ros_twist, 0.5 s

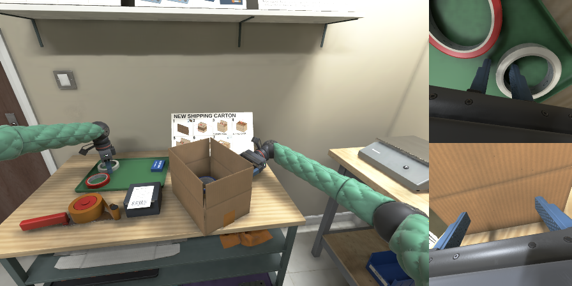R 861 -81 98, -56 80 -20, 82 57 0, 108. L 976 544 19, 0 0 -100, 82 57 0, 32. Base. Camera 158 4 573, 90 1 -44, 2 -100 0

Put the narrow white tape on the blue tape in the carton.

right_twist: {linear: {x: 0.000, y: 0.000, z: 0.000}, angular: {x: 0.00, y: 0.00, z: 0.00}}
right_gripper: {position: 0.108}
left_twist: {linear: {x: -0.001, y: -0.003, z: 0.021}, angular: {x: -0.01, y: 0.00, z: 0.00}}
left_gripper: {position: 0.008}
cmd_vel: {linear: {x: 0.000, y: 0.000}, angular: {z: 0.000}}
